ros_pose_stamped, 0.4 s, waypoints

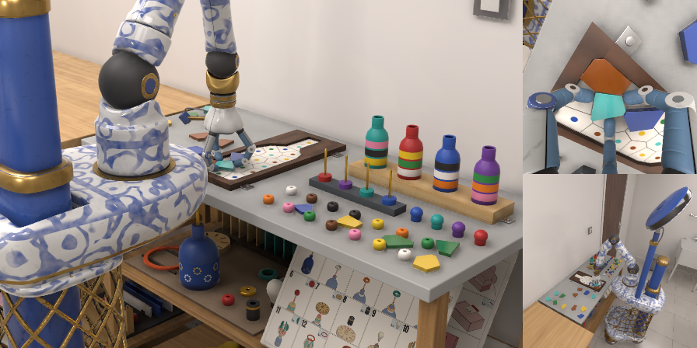R 389 114 11, 0 0 -100, 99 16 0, 45, tips 0 -33 135, 26 14 132, -26 15 133. Base. Camera -812 -1275 708, 64 67 -36, 72 -69 0
pose: {position: {x: 0.3889, y: 0.1138, z: 0.0112}, orientation: {x: -0.647, y: -0.762, z: 0.002, w: 0.001}}
gripper: {position: 0.0454}
thumb: {thumb_x: 0.0000, thumb_y: -0.0326, thumb_z: 0.1350}
index: {index_x: 0.0257, index_y: 0.0145, index_z: 0.1325}
middle: {middle_x: -0.0262, middle_y: 0.0147, middle_z: 0.1326}
base: {forward: 0.0000, left: 0.0000, turn_left: 0.000}

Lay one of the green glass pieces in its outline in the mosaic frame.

pose: {position: {x: 0.3884, y: 0.1050, z: 0.0276}, orientation: {x: -0.644, y: -0.765, z: 0.002, w: 0.001}}
gripper: {position: 0.0485}
thumb: {thumb_x: 0.0000, thumb_y: -0.0326, thumb_z: 0.1340}
index: {index_x: 0.0277, index_y: 0.0165, index_z: 0.1335}
middle: {middle_x: -0.0283, middle_y: 0.0158, middle_z: 0.1337}
base: {forward: 0.0000, left: 0.0002, turn_left: 0.001}
